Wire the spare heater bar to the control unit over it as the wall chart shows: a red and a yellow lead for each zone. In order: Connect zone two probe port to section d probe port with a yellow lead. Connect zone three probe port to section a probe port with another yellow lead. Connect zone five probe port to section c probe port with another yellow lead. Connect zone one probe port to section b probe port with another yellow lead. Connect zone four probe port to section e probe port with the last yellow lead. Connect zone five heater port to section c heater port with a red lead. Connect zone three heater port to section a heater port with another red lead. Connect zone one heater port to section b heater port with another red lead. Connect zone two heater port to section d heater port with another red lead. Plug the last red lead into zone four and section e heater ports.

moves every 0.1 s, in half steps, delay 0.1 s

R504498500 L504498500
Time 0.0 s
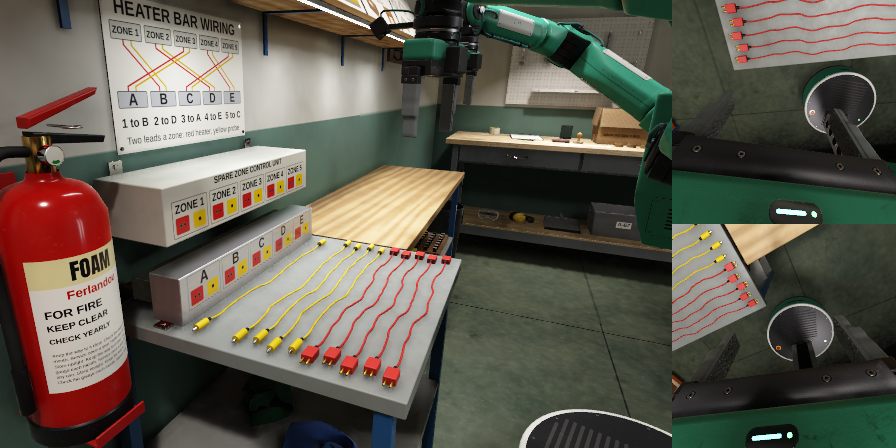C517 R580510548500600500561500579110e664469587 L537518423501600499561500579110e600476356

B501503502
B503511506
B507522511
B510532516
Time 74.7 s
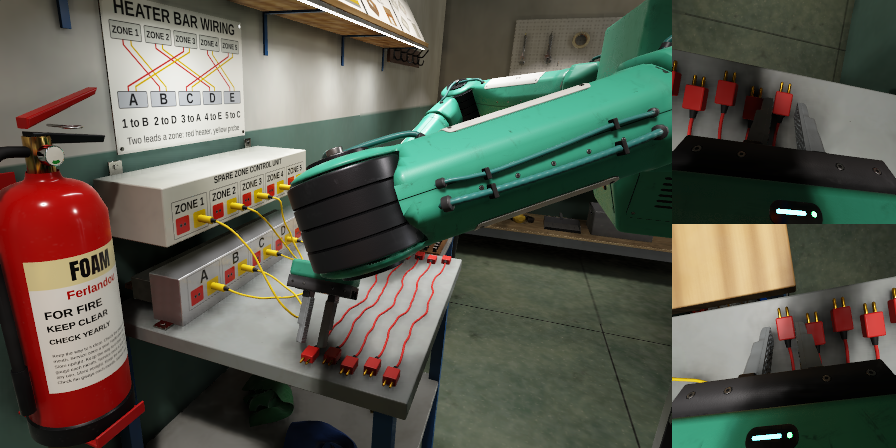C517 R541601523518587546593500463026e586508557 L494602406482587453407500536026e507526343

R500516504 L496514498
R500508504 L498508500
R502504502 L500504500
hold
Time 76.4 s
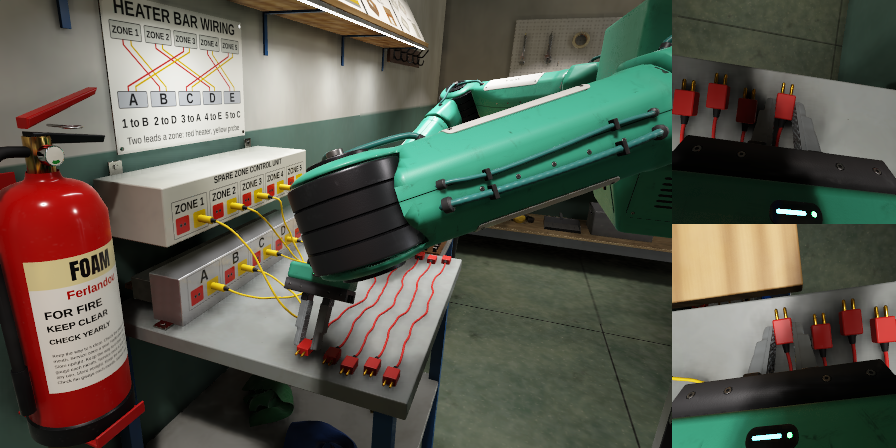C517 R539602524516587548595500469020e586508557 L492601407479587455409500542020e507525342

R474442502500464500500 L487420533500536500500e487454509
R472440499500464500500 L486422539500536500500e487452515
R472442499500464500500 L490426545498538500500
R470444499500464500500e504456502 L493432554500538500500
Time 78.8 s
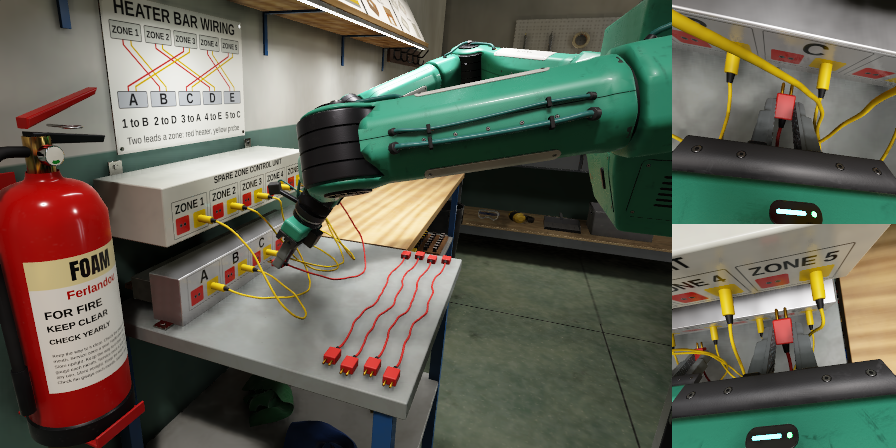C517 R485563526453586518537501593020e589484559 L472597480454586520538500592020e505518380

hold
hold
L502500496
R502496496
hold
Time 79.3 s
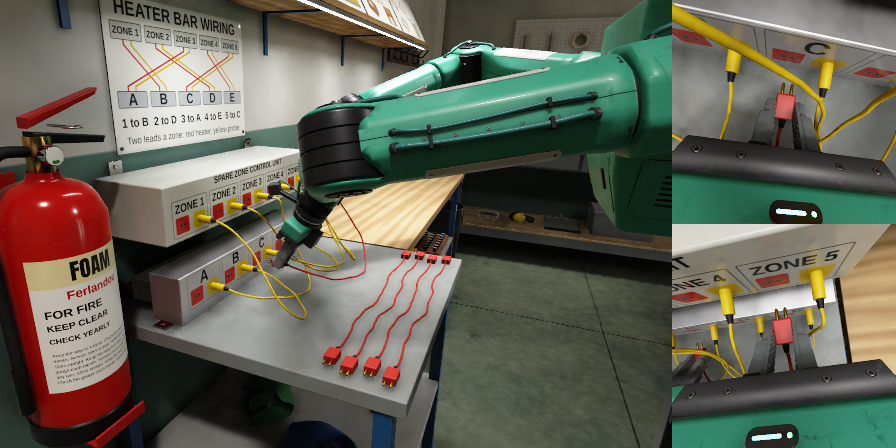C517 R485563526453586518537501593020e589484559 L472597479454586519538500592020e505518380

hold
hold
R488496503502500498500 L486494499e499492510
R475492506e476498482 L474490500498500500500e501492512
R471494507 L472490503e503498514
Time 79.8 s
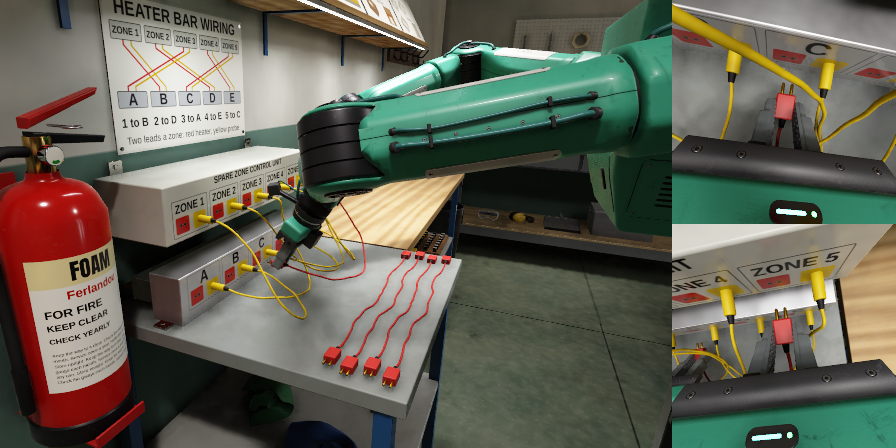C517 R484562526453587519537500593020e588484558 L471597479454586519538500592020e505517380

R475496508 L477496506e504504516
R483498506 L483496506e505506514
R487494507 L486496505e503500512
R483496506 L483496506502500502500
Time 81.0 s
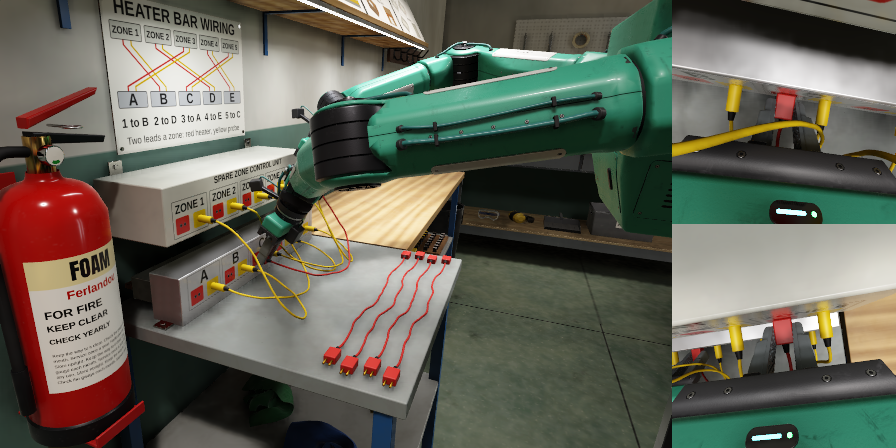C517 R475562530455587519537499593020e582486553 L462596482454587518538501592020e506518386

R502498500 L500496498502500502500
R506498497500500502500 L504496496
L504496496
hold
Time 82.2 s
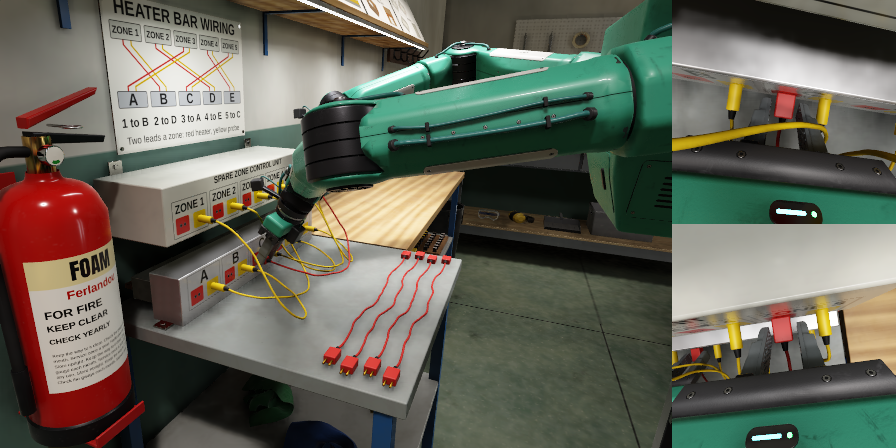C517 R476562530454587519537499593030e583485555 L463596482454587519538501592030e506517384

R525490488500502500500 L525478486
R544486482500510500500 L540464476500490500500e492478479
R560486479500524500500 L552454465500476500500e492474481
R568490482500534500500 L556450455500466500500e494480483
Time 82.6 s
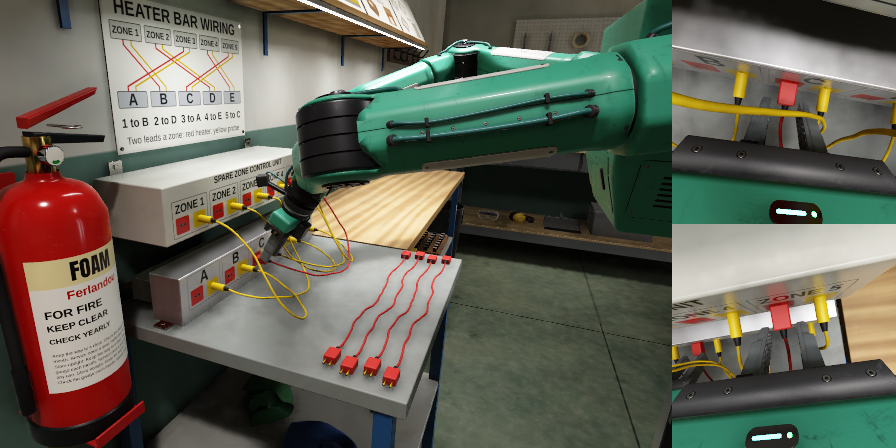C517 R482560527455587522542499591030e587482557 L469591478453587516533500594030e504513380

R570496482500538500500 L555452449500462500500e494480479
R570502482500538500500 L554458443500462500500e494480477
R570506482500538500500 L550460436500462500500
R570510484500538500500 L548464432498462498500
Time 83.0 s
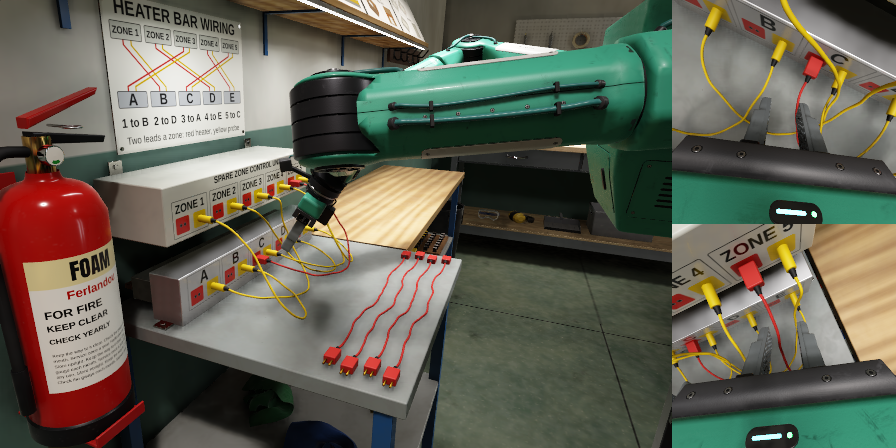C517 R496560524461587532563500577030e588480558 L479582469450586505510500600030e503509375

R572514485500536498500e494500495 L547468428498460498500
R572518485500536498500 L543472426500460500500
R570522484500538500500 L541476422500462500500
R568526486500538500497 L540482417498462500497e498498460
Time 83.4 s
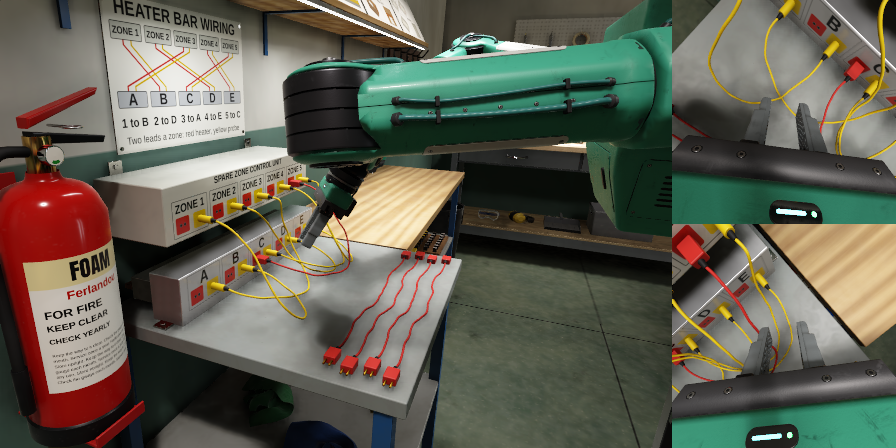C517 R513564521473587542584500554030e589481558 L490574452451586489477499597030e502508366

R567528488500536500500 L536488415498462500500
R565532488500536500500 L532496415498462500500
R563536490500538500500 L530504414500462500500
R561540490500538498500 L526514414500460498500
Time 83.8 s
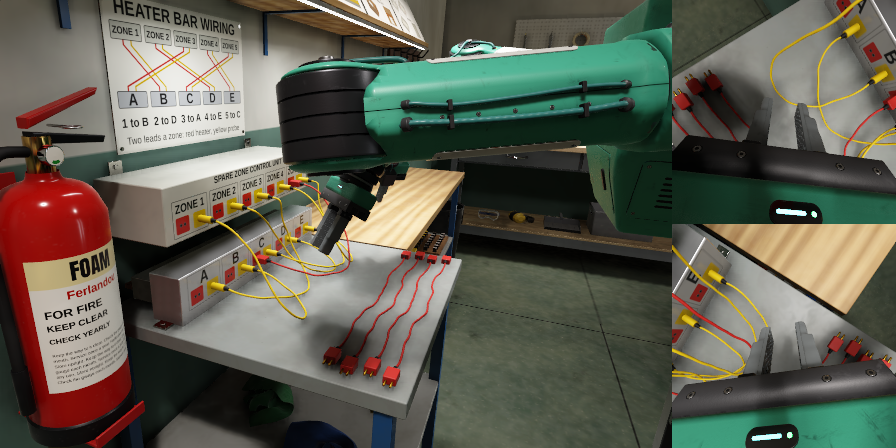C517 R527571518486587548596500528027e588486559 L497572433456586475451500587027e502509355

R559542489500538498500e488528495 L524524414498462498500e509520449
R555546489500536500500 L521536422498462500500e510524455
R553550491500536500500 L517548429500462500500e512528459
R547554494500538500500 L513558443500462500500
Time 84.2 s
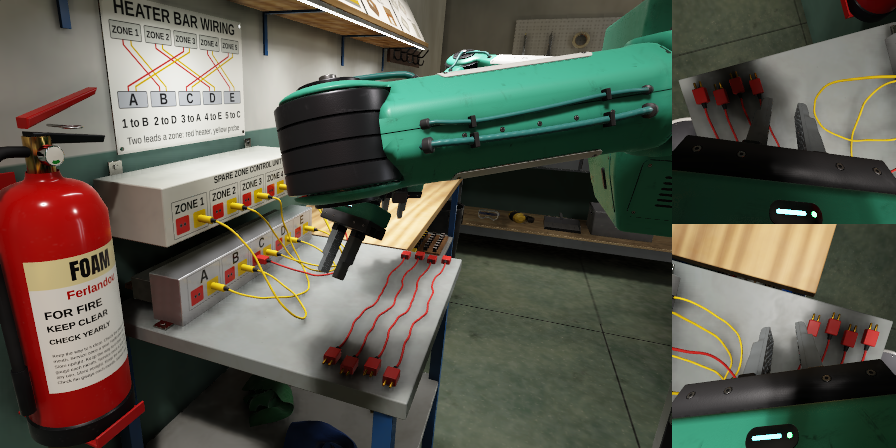C517 R538579517499586550600500503027e587491558 L501577418464586465430500572027e504513346

R537556495500538500500 L510566459500462500500
R526552496500536500500 L509564473498464500500
R516542498500536500500 L507550485500464500500
R510526497500528500500 L507530495500472500500
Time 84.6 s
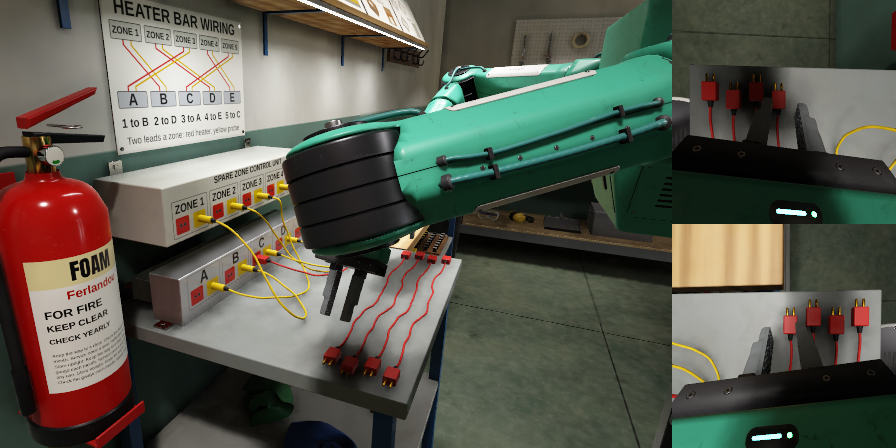C517 R547593516515586548596499471027e585502557 L504593407477586455411500546027e507524342

L504512498500486500500
hold
R502496500500500500500
R502498500
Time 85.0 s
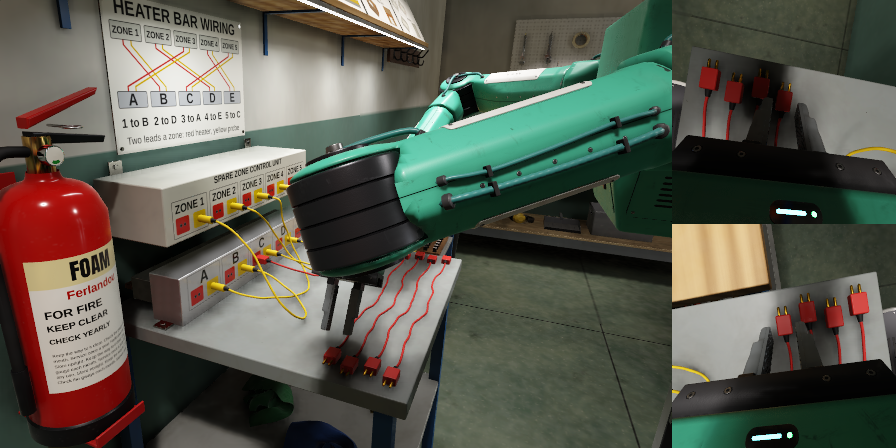C517 R548595515519586547593499463027e585504557 L504596407482586453407500537027e507525342

hold
hold
L502498502
R502498500
hold
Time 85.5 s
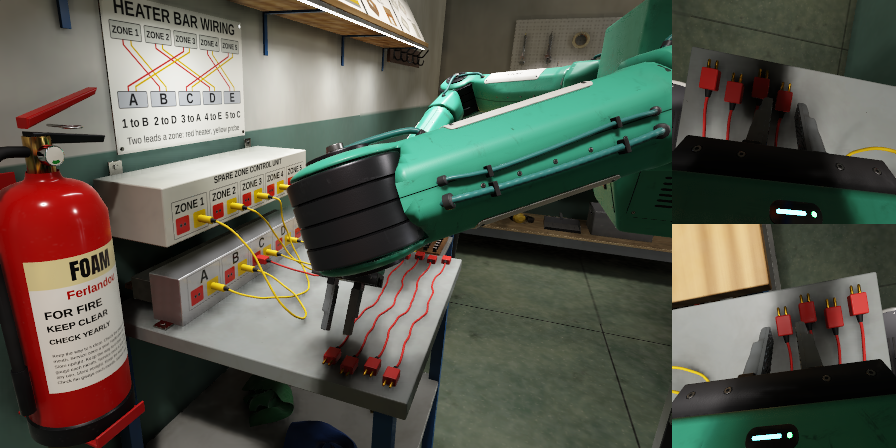C517 R548595516520586547593499462027e585504557 L504596407482586453407500537027e507525342

hold
hold
R500516504500500502500 L497516494500502502500
R499534508 L493534491
R503538506500500502500 L495536491e502508500
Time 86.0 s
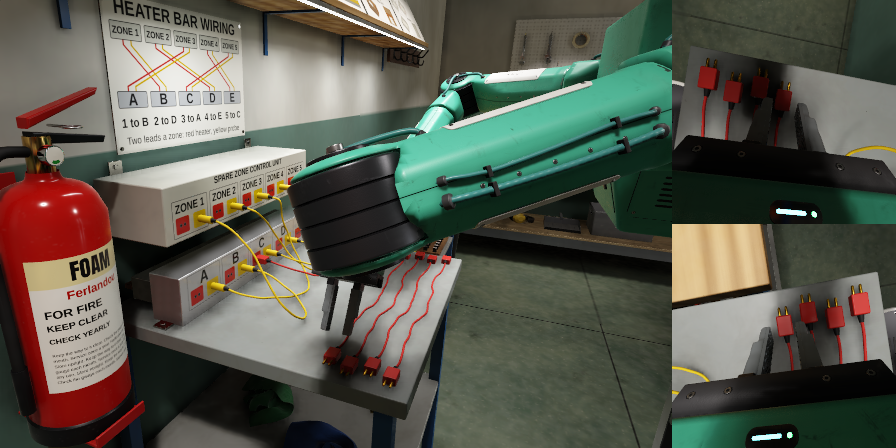C517 R547598516519587546593500462027e585506557 L503598407481586453407500538027e508527342

R503530506 L497528494
R502522504 L496522496
R500516504 L498516498
R500508504 L498508500
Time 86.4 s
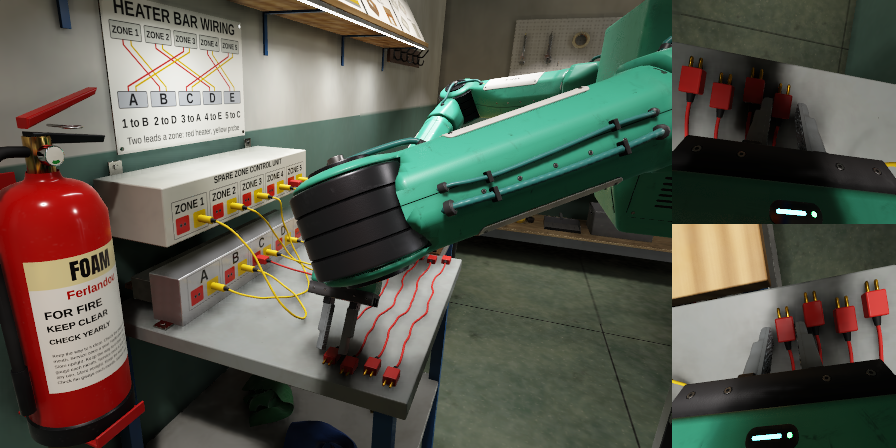C517 R547604518518587546593500463027e585509556 L502605406481586453407500538027e508528342

R500502502 L500504500
hold
hold
R500500500500500500473 L502500500500500500473
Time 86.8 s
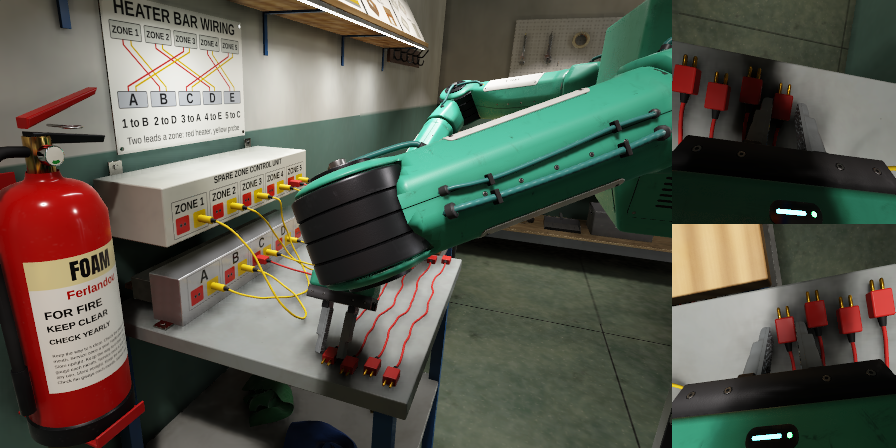C517 R547605518518587546593500462027e585509556 L502605406480586453407499538027e508529342

hold
hold
hold
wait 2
R492480501500492500500 L493488505502508500500
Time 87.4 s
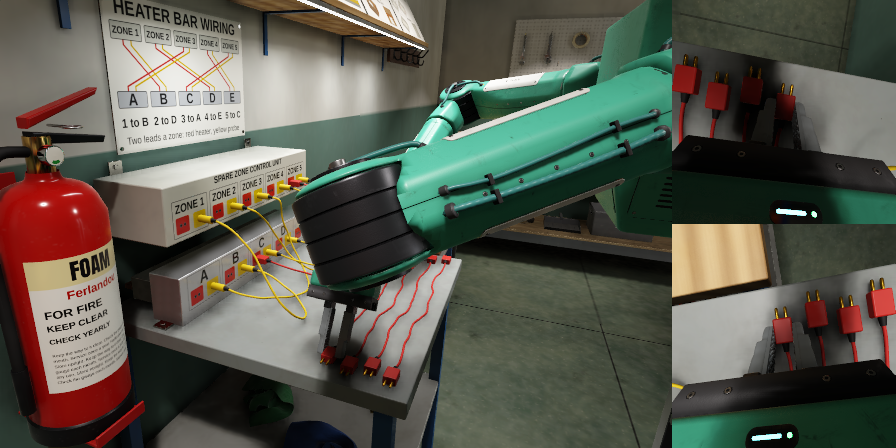C517 R547605518519587546593500462020e585509556 L502605406480586453407500538020e508529342

R478458502500482500500 L485474511502518500500
R468436499500474500500 L479460514500526500500
R462424494502468500500 L474452518500534500500
R457420490502464500500e489444493 L470450521500536500500e487458505
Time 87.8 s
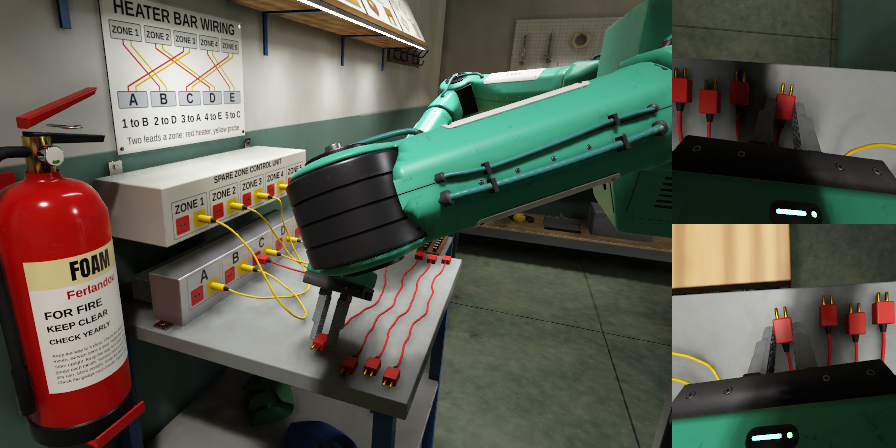C517 R540592518509586549598500481020e584501556 L497598409472587458417500555020e507523342

R451424483500462500500e487446489 L468452521500536500500
R450428475500464500500e485452487 L468454521500536500500
R449430469500464500500e482458482 L466454521500536500500
R445436463500464500500e478462478 L464454525500538500500
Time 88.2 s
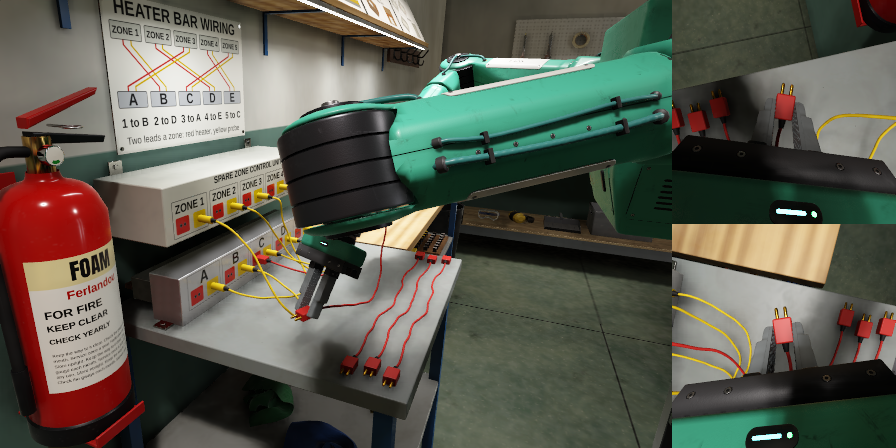C517 R529576513495586550600500509020e581489554 L489588414462587467435500576020e505514342

R446446457500464500500e476468474 L462462523500538502500
R440450450500464500500 L458464524500536502500
R439454446500464502500 L454468524500536500500
R439464444500462502500 L452480524500536500500
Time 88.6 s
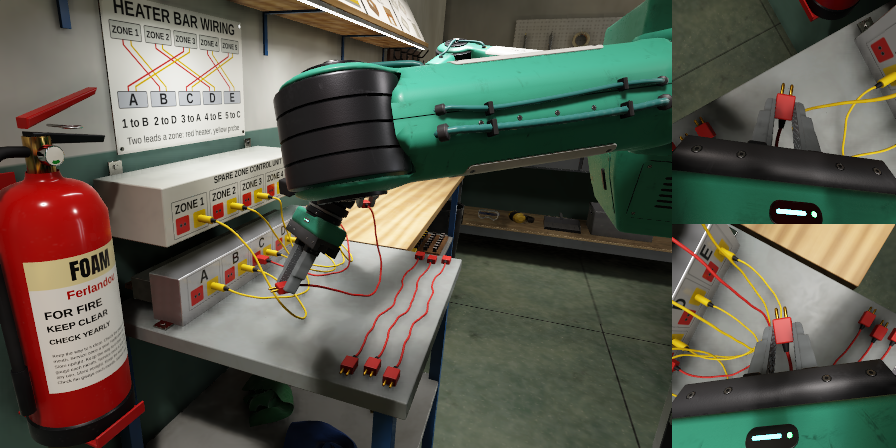C517 R516566502482586547593500536020e576483547 L480580419454586479459500591020e504508340

R435472444500462500500 L449490525502536500500
R431480443500464500500 L449504525500536500500e500494496
R429486443500464500500 L450514523500538502500e500498500
R427490447500462502500 L454524522500538502500e500502500
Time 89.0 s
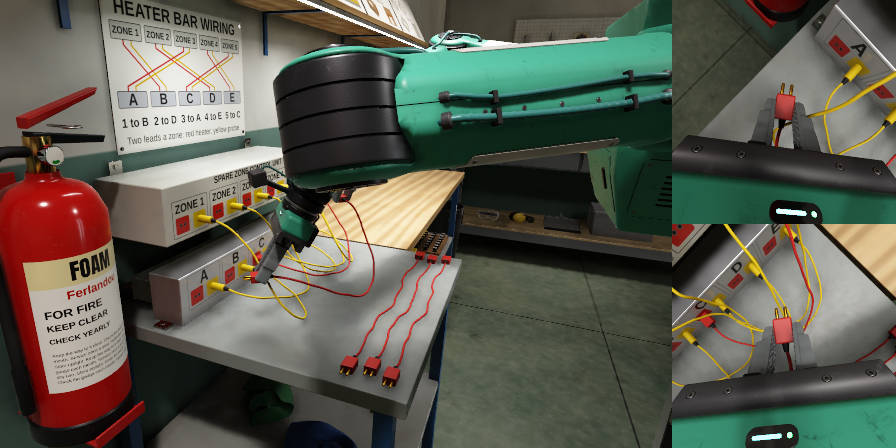C517 R502561491471586541582500558020e570481541 L469581424451587491482500598020e504507339

R424494453500462502500 L458530520502536500500e500506502
R419498462500464502500 L462534521502536500500
R416502470500464500500 L464538519500536500500
R416504478500464500500 L468540519500536502500
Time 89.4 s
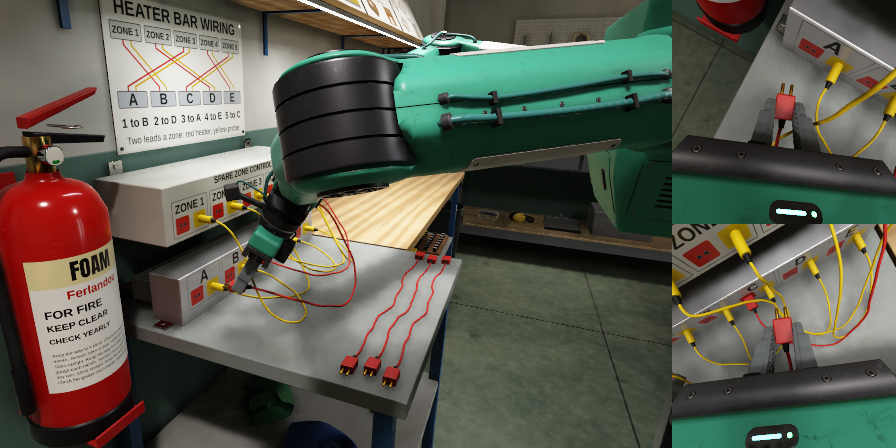C517 R484561481461586532562500578020e564482532 L460588428450587505510500599020e504508339

R421506487500464502500 L472538518500536502500
R436504496498468502500 L479528514500532500500
R458502500498476502500 L487518511500524500500
R482500502500486502500 L495508506500514500500
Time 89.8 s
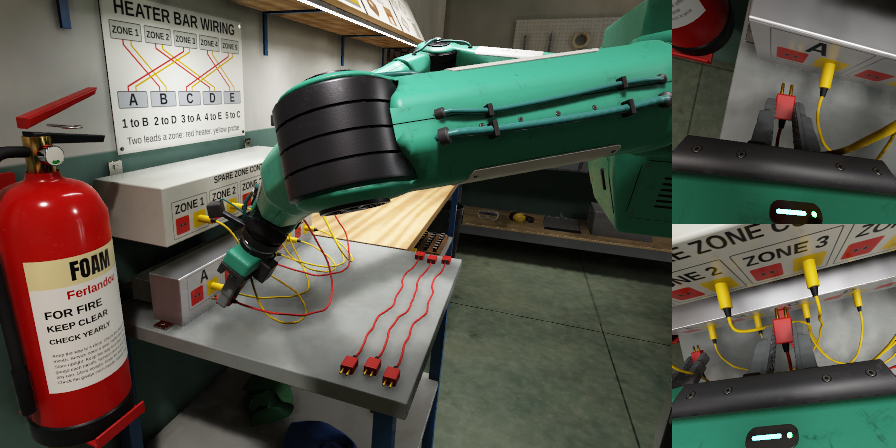C517 R468562478454587521541500591020e560486527 L453596432453587517535500594020e505511340

hold
hold
R502498502 L504498502
hold
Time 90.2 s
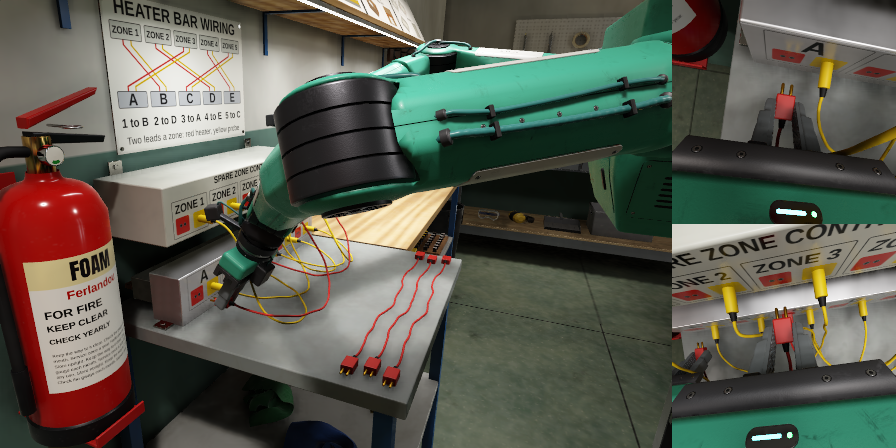C517 R466562478453586519537500593020e560487527 L453597432454587519539500592020e505512339

hold
L502496500
R506496503
L504496500
hold
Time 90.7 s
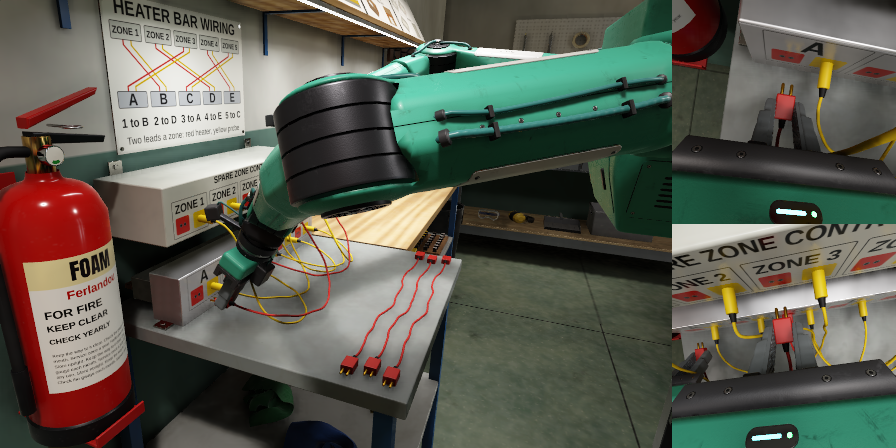C517 R466562478453586519537500593020e560487527 L453597432454587519539500592020e505512340

hold
hold
R500498502 L500496502
R489496505498500498500 L486494503
R477494510 L472492503e497492514
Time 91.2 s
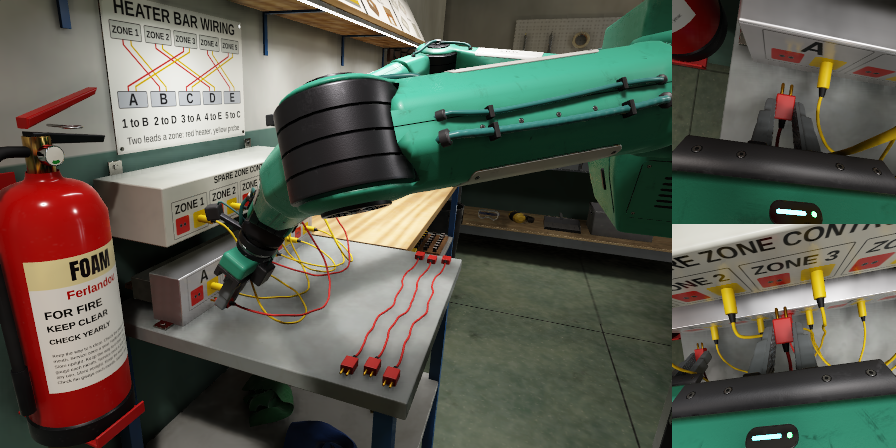C517 R466562479453586519537500593020e560487526 L452597432454587519539500592020e505512340

R475496512 L471494505
R479496510 L477496508
R485496509 L483496508
R487496507 L487496507
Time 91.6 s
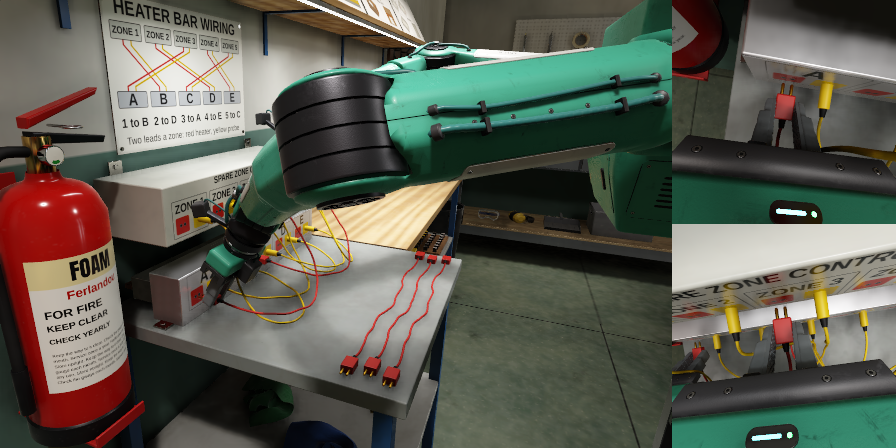C517 R461562481454587518537500593020e559488525 L447596433454587519539500592020e504511343

R485498509 L485496509502500502500
R479498512502500502500 L477496512
R473498514502500504500 L471496513502500504500
R470498515501500506500 L466496515
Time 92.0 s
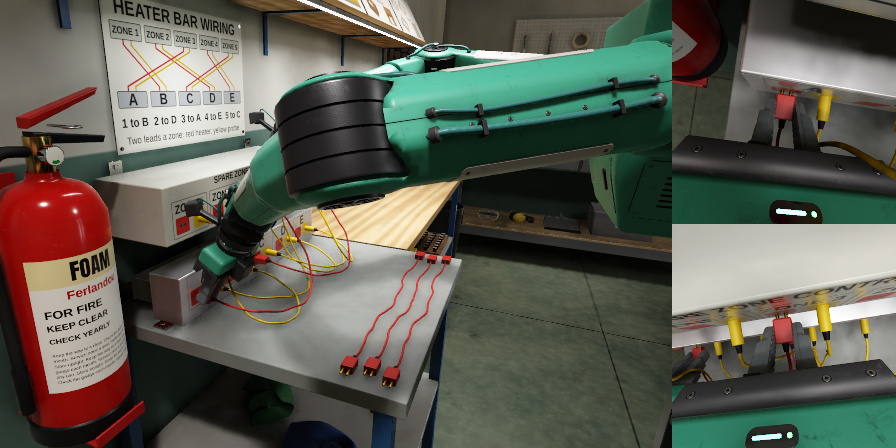C517 R458562482454587518537500593020e558490522 L444596434454587519539500592020e504511345

R472498516 L470494515503500506500
hold
L475494512
hold
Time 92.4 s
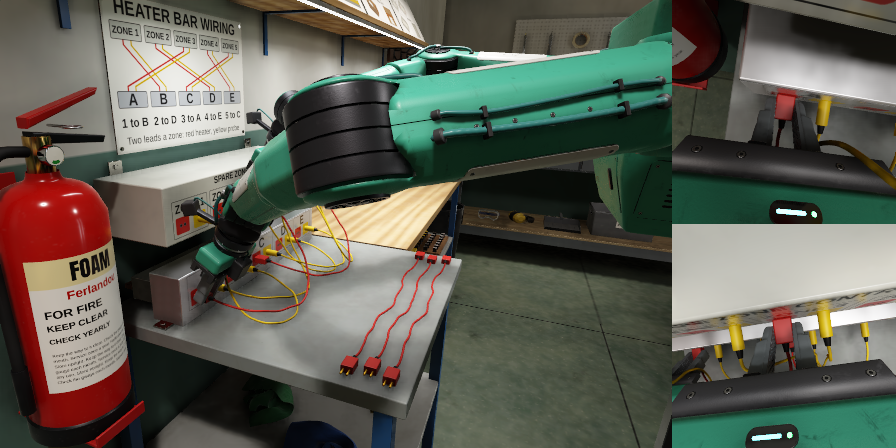C517 R456562482454587518537500593020e557491521 L443596435454587519539500592020e504512347

hold
R487498509 L485494509504500504500
R495498506500502504500 L493496505502500504500
R502498502500502502500 L502496502e501494494
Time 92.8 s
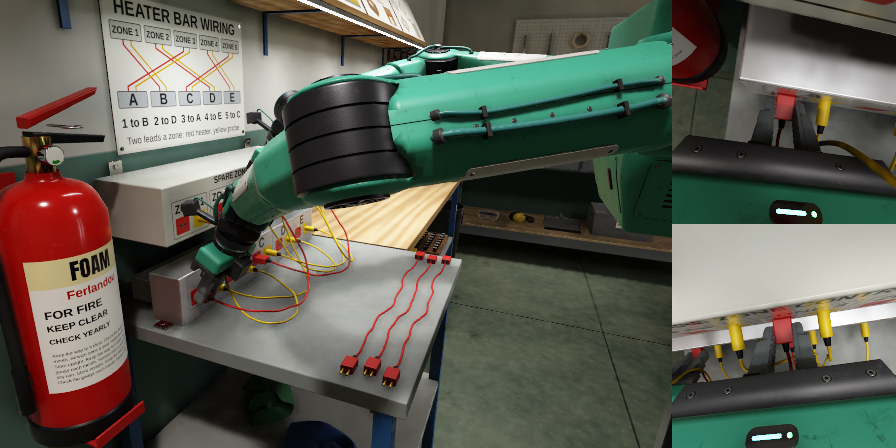C517 R456562482454587518537500593020e557491521 L443596435454587519539500592020e504512347

R506498501 L506496501502500502500e501494494
R506498501 L506496501e500498498
hold
R506498503500500500500
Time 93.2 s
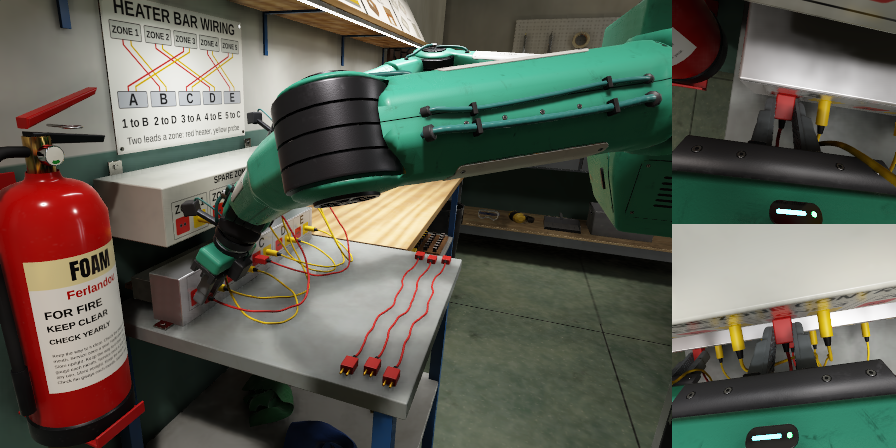C517 R456562482454587518537500593020e557490523 L443596435454587519539500592020e503511345

hold
hold
R506498501500500500510 L506496501500500500510
hold
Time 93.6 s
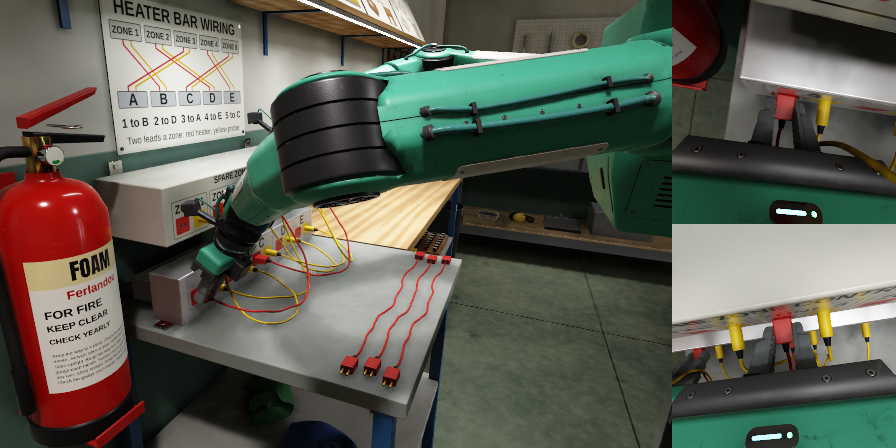C517 R456562482453587518537500593020e558490523 L443596435454586520539500592020e503511345

hold
L502496500
hold
hold
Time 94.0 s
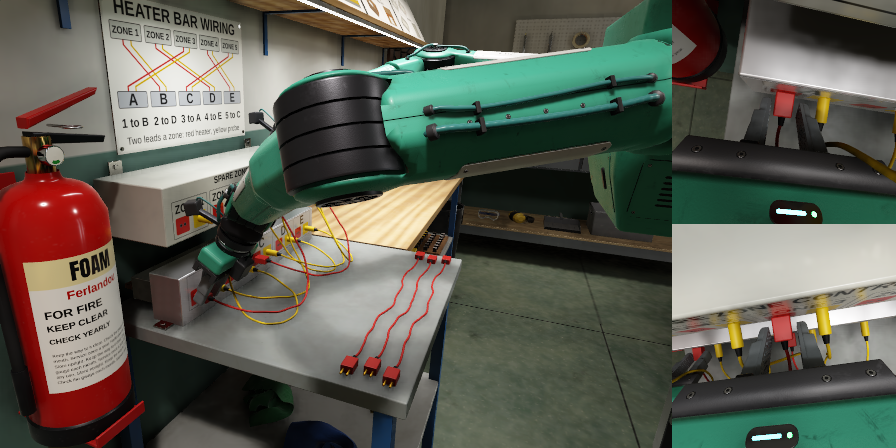C517 R457562482454587518537500593030e558490523 L443596435454586520539500592030e504511345

R506496501 L504496500
R525492494500502500500 L514488495
R549490489500504500500 L529476489500496500500
R575488489500516500500 L544468482500484500500
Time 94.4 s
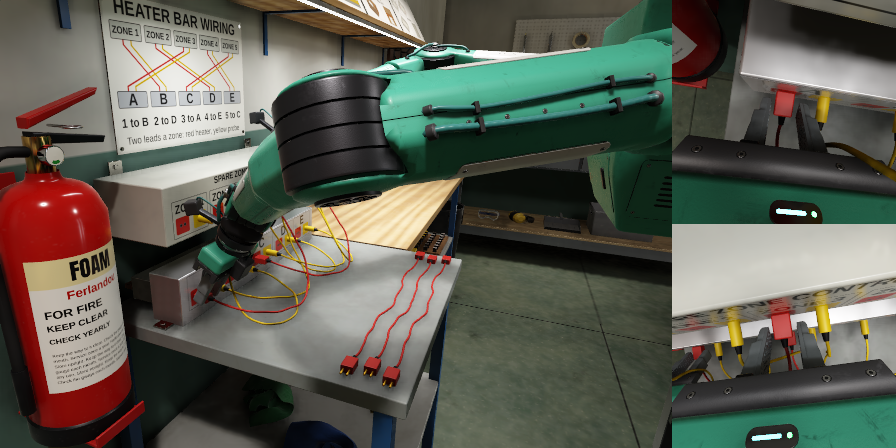C517 R459561482454587518538500593030e558489524 L444595434454586520539500592030e504510344

R593488497500530500500 L552466477500470500500
R600494505500536500500 L557468473500464500500e501488488
R601500513500538498500 L557470471498464500500e501488490
R600502521500538498500 L557474471498464500500e501492494
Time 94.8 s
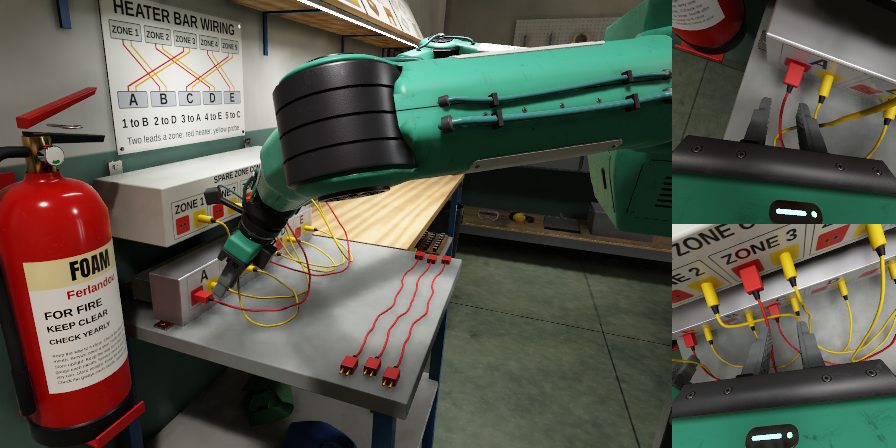C517 R477560480458587527554501584030e562483530 L455589429451586511520499598030e505508338

R598506525500538500500e518486524 L559476469500462498500e501496494
R598508529500540500500 L561478470500462498500e500496496
R597510533500540498500 L563480470498464500500
R597516537500538498500 L563486470498464500500
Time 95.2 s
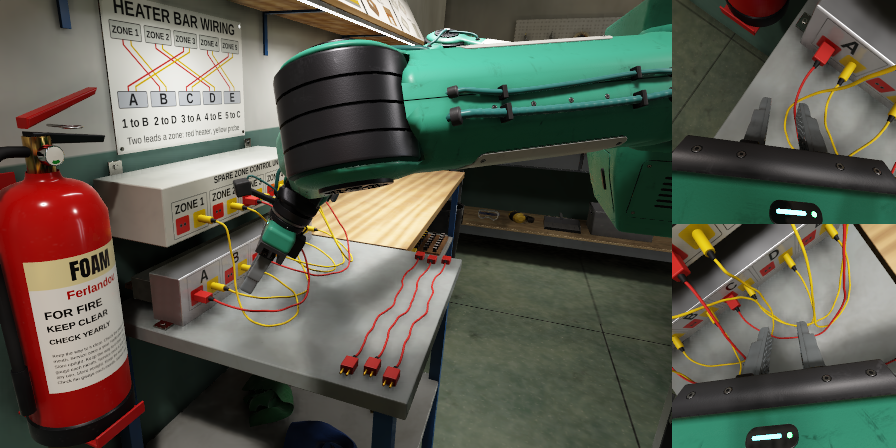C517 R498561486467587538576501565030e567480536 L467583423450587497492499600030e505506336

R595520541500538498497 L563488470500464500497
R592522543500538498500 L565492470500462500500
R590524543500538498500 L565494468498462498500e500508504
R590530543500538500500 L567498468498464498500e500508504
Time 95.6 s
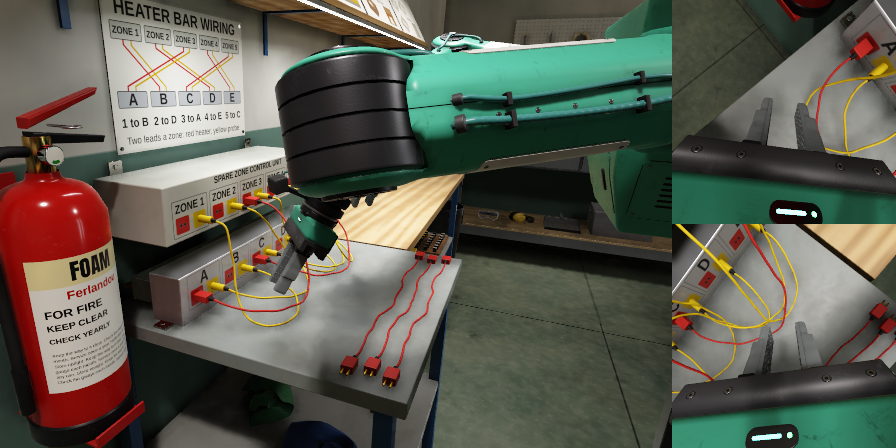C517 R519565494479587545591500542027e573482544 L481581416453586483465499594027e505508335

R586532544500538500500 L565502468500464500500e502516502
R584536546500538498500 L565508470500464500500e502520502
R582542544500538498500 L563514470500462500500
R577548541500536500500 L561524470498462500500
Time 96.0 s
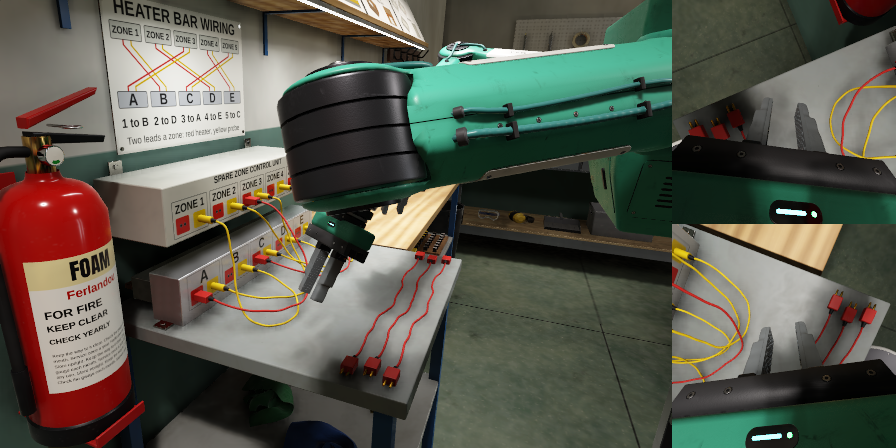C517 R539573505495587549599500510027e582488555 L497582408461587469438499578027e506512335

R571556541502536500500 L557530473498464500500
R561564536502538498500 L548540478500464500500
R548568527500538498500 L538548483500464500500
R531558515500536500500 L523544488500464500500e505532511
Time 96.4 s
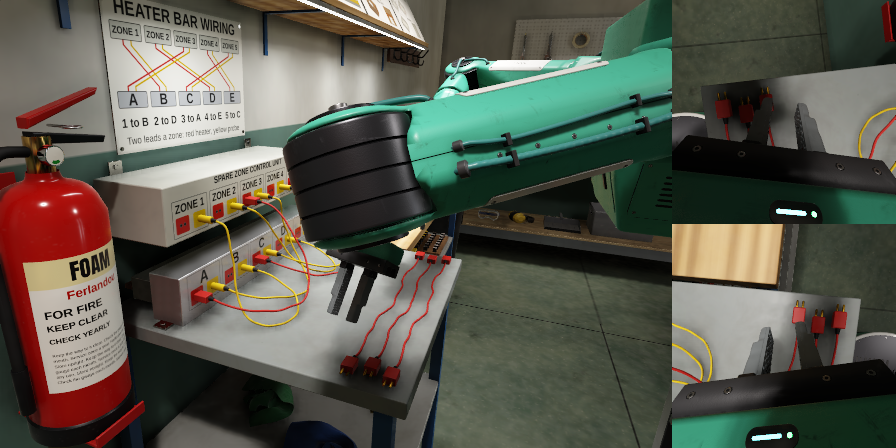C517 R552585513508587550599500485027e588495559 L507588403469586460420499560027e507518335

R518544506500534500500 L513532493500466500500e503522510
R508524501500520500500 L506516497500478500500
hold
R500498498500500502500
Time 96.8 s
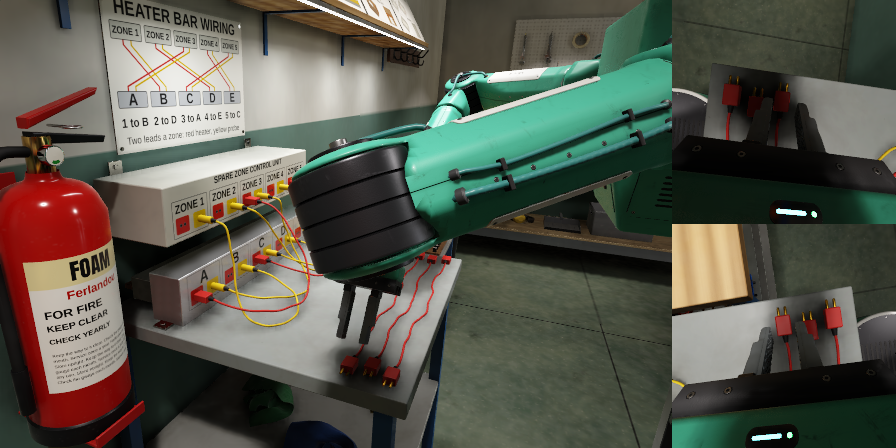C517 R557595515519586546593499463027e589503560 L510596401480586454408500540027e508524337

hold
R502500500 L500502500
R499516506 L498516498
R499532510 L497532494502500498500
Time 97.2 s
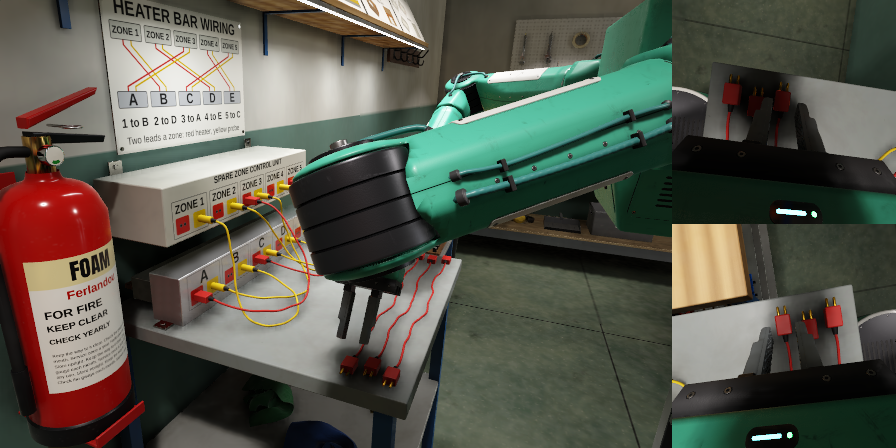C517 R557595515519587546593500463027e589503560 L510596401480586454408500540027e508524337

R501534508 L499534492
R504530504 L499530494500500500500
R502522504 L496522496
R500516504 L496516498
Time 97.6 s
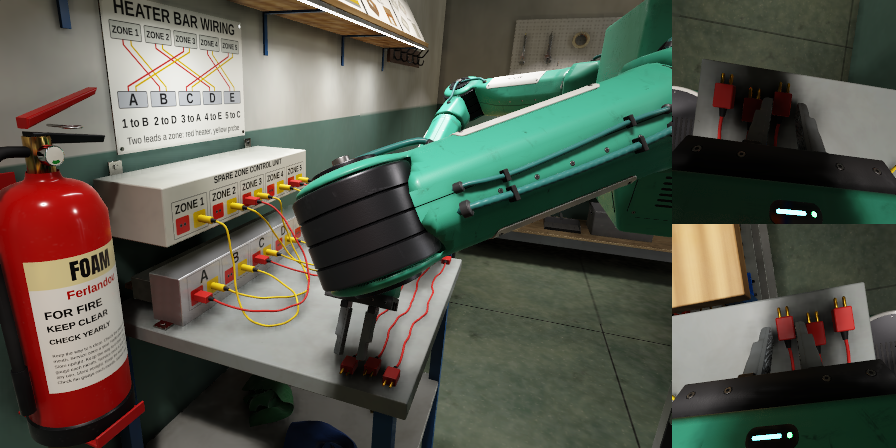C517 R557603517519587546593500463027e589508559 L509604400480587454408500540027e510528336

R500508504 L498508500
R500504502 L500504500
hold
hold
